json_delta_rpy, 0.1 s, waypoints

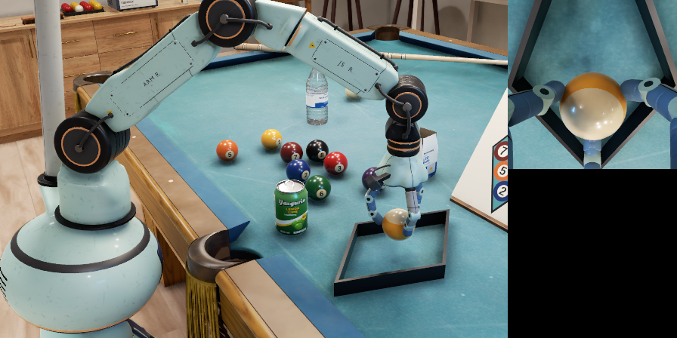R 477 -343 84, 0 -1 -100, 26 96 -1, 57, tips 0 -36 147, 33 18 146, -31 18 146. Base. Camera -173 -1098 664, 37 83 -42, 90 -43 -6

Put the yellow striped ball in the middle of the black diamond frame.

{"arm": {"position": {"x": -0.8, "y": 0.6, "z": -8.0}, "grip": 0.31, "thumb": {"thumb_x": 0.0, "thumb_y": 18.8, "thumb_z": -5.9}, "index": {"index_x": -22.4, "index_y": -14.4, "index_z": -9.0}, "middle": {"middle_x": 22.7, "middle_y": -13.5, "middle_z": -8.7}}, "base": {"forward": 0.2, "left": -0.4, "turn_left": 0.0}}
